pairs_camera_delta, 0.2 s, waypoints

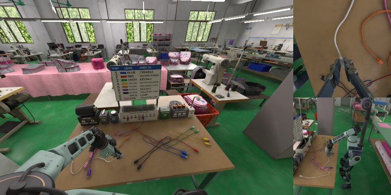R -179 382 645, 31 72 62, -40 -50 77, 13. Base. Head -6 32. Camera 723, 0 -85 -53

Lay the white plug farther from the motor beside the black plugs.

position x=+11 y=+13 z=+9 rotation rx=-0.5 ry=+5.5 rz=+3.5 grip=-13 | base forward=+0 left=+0 turn_left=+0.0 | head pan=+0.0 tilt=-0.1
